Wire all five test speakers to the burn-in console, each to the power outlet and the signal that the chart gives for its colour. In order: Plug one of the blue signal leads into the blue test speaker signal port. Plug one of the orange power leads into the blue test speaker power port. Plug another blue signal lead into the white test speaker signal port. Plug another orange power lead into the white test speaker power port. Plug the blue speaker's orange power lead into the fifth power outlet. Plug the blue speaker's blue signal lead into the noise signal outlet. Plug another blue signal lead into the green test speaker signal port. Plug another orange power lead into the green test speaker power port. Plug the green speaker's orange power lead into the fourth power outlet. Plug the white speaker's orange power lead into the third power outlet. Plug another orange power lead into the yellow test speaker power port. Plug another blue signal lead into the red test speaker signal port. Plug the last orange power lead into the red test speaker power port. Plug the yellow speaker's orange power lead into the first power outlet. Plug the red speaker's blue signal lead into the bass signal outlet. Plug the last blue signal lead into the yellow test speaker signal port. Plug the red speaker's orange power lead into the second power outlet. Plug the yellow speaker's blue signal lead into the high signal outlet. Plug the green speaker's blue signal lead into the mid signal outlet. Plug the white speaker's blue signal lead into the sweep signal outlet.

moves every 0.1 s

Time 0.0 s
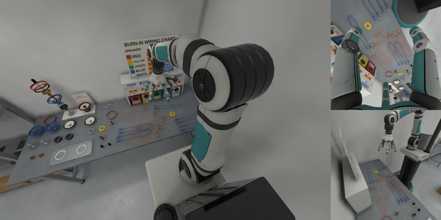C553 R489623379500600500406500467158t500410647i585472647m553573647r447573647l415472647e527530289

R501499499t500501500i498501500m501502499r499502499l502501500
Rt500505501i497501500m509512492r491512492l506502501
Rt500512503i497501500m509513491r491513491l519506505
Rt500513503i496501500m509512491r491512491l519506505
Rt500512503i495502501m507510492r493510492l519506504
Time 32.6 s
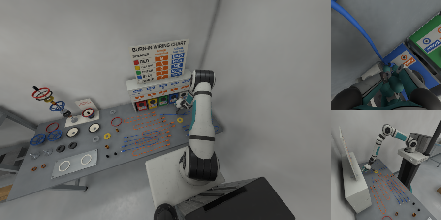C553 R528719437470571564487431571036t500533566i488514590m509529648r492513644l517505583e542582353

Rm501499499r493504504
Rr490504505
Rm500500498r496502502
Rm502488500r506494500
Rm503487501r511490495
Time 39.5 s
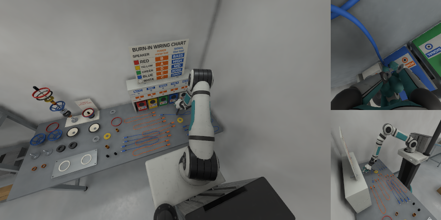C553 R529720435478572565479431569029t500533565i488514590m511513645r489515647l517505582e540581353

Rm490494497r509490495
Rt500498531
Rm494499499r506497497
Rm495502500r504501499
Rm495503500r504502500
Rr505502499
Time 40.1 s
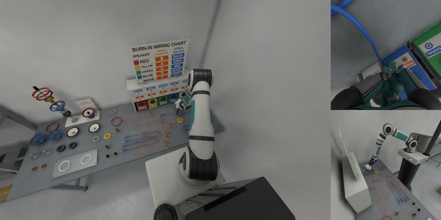C553 R529719435478572566480431569024t500534567i488514589m509508645r490509646l517505582e539581353

hold
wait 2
R500498503
R499497506
R498496508
R497496510
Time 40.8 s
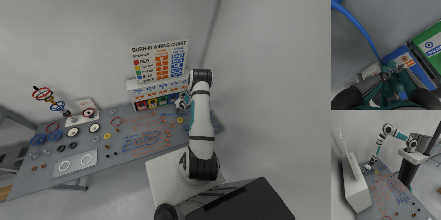C553 R528719437478572566479431569020t500534566i488514590m509504643r490505644l517505582e539581353

R497496511
R497496512m495508503r504507502
R497496512m496511504r504509503
R497496512m494511503r505509503
R497496511
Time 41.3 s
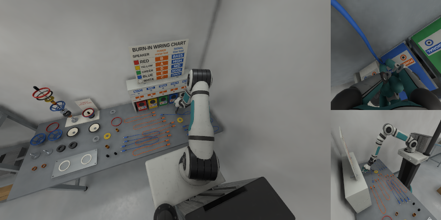C553 R528718439478573565480431570018t500533566i488514590m509499640r490500641l517505582e538581354

hold
Rm494511504
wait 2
R499497505
R500498502
R501499499
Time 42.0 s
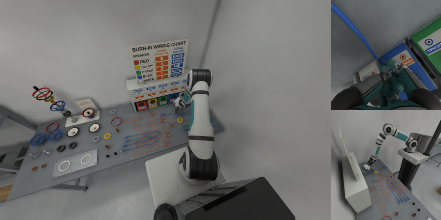C553 R527718439478572565479431569019t500534566i488514590m509501642r490502642l517505582e538581353

R502500497
R502500497
R501499497
R501499498
Rm493502499r506501499
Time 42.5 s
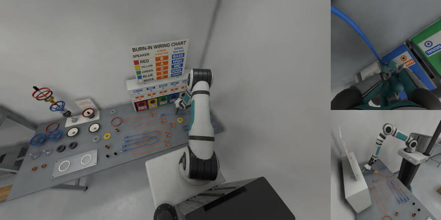C553 R528718437478572566479431569023t500533566i488514590m509508645r490509646l517505582e539581353

Rt500497530
hold
Rm505507500r495507500
hold
hold
Rm504507500r495507499
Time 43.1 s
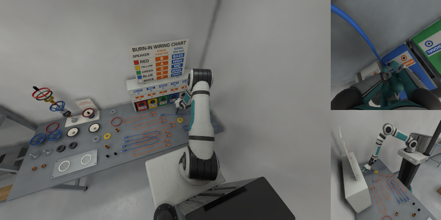C553 R528718437478572566480431569033t500534567i488514589m514513645r486515646l517505582e539581353

Rm504508499r495507499
Rm504507499r495507500
Rt500496530m503507501r497505501
Rt500497530m501504502r500503502
hold
hold
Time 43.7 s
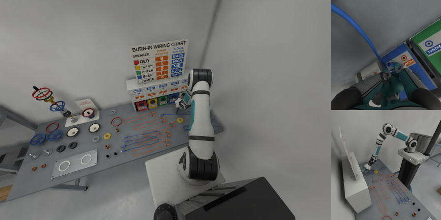C553 R528718437478572566480431569044t500533566i488514590m517523646r482523646l517505582e539581353

R501498498
R501496496t500497530
R502492492
R503488488
R503483482498500500500
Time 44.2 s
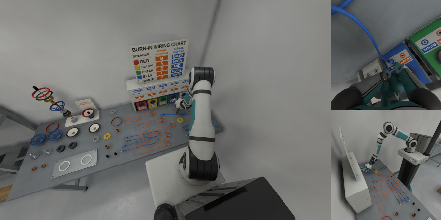C553 R529715433478572566480431569044t500534566i488514589m517523646r483523646l517505582e540577351

R500480478496502501500t500496530
R490480476491507503500t500497530
R478483478487511504500
R470489484485513503500m500501501
R467494489485514502500
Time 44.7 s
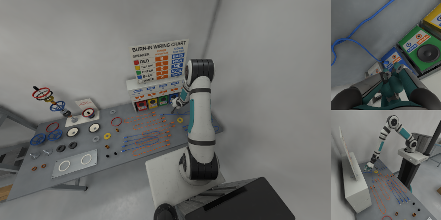C553 R520707423484583553495445584045t500534566i488514589m517523646r483523646l517505582e533565344

R466496492486515501500t500497530
R472496494489514500500
R481497495493510500500
R490499496497505500500
R496500497499502500500t500496530
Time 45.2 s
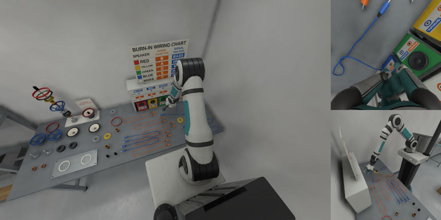C553 R510706420493590543512458590045t500533565i488514589m517524647r483523646l517505582e523562341

Rt500497530
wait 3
Rt500497530
hold
hold
R494499498498503500500
R486499496496506499500t500496530
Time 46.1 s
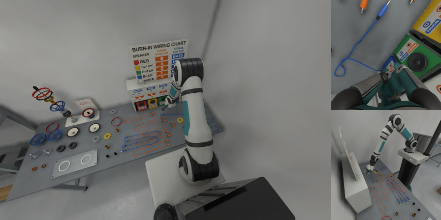C553 R508706420494591541514460590045t500533565i488514589m517524647r483523646l517504582e522563341

R477499495494511498500t500497530
R471498494494516496500
R465498494494519495500
R460499492496523494500
R456500492498526492500t500497530
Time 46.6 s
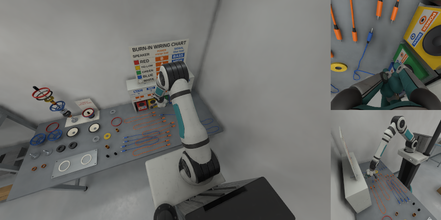C553 R490706416514594531541466584045t500534566i488514589m517524647r483523646l517504582e508565339

R456504492501527490500
R457509492505528489500
R460513493508529489500
R463517494511528489500
R470519494513525490500
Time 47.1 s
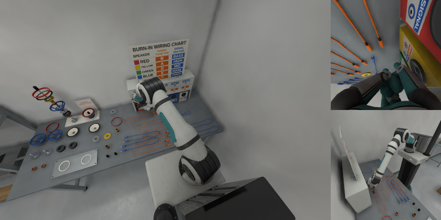C553 R470713413547584527568446550045t500533565i488514589m517524647r483523646l517504582e486584339

R480516496511518493500
R490509498507510496500
R497504499504504499500
hold
R501499499
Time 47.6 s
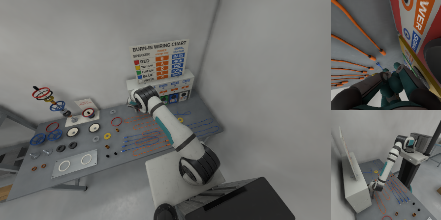C553 R466717412555579527571439535045t500534566i488514589m517524647r483523646l517504582e479596338

hold
R501500499501501500500
R500505499504505501500
R499511499507508503500
R499518498509510504500
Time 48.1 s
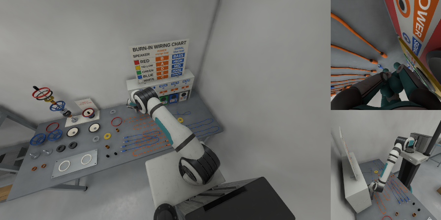C553 R465720412555578529575438524045t500533565i488514589m517524647r483523646l517504582e478598339

R499521497508509504500
R499518498505506502500
R500512500
R501508501501502499500
R501504501
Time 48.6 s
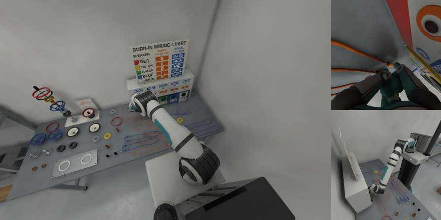C553 R464728412554578531578440515046t500534567i488514589m517524647r483523646l517504582e476604339

R501501500
hold
hold
Rm495493501r505493501
Rm492489497r508490497
Rm492489496r508489496
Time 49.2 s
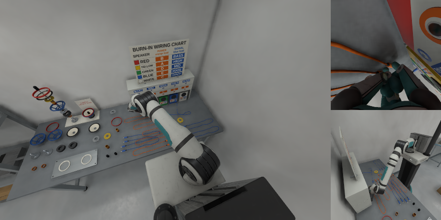C553 R464728412555578531578439515036t500534566i488514589m513517647r487519647l517504582e476605339

Rm490487493r510486492
Rm491488492r509485491
Rm489489491r508485490
Rm486490490r509486490
Rm483493489r510487490
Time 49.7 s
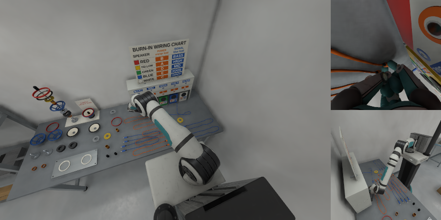C553 R464728412555577531577439515023t500533565i488514589m510505641r489511642l517504582e476605339

Rm482495490r511489491
R500501499499502501500r511490492
Rm483497492
Rm484498492
hold
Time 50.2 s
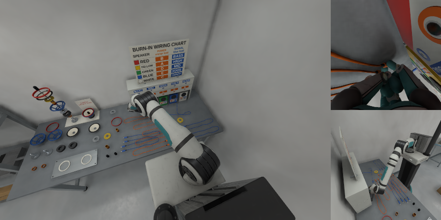C553 R464728412555577531578439515023t500534566i488514589m509504640r489510642l517504582e476605339

R500500500
R500497500
R501491500499501501500
R503483500498500501500
R512476499493496503500
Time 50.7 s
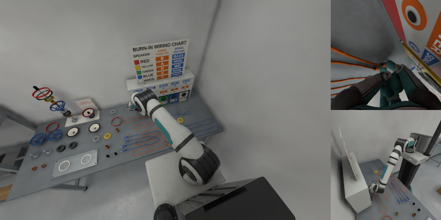C553 R465723412554579530578440518021t500533565i488514589m508502639r487507641l517504582e477602339

R523473499488489506500
R534475500485481509500
R542481499484476512500
R545485499486474513500
R543488500492475512500
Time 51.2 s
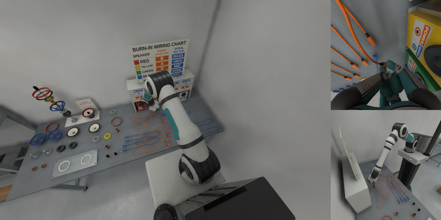C553 R483713412527593525571463560022t500534566i488514589m508502639r487506641l517504582e494576341

R540490501497476511500
R538493501499477510500
R534496504501480509500
R531499506504482507500
R530500506506484505500
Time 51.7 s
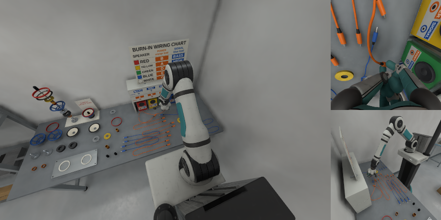C553 R500711414501595533548471583021t500533565i488514589m507502639r487505641l517504582e513566341

R528499505507485504500
R521501505507488503500
R517502506506491502500
R515504506506492501500
R517504507507491500500
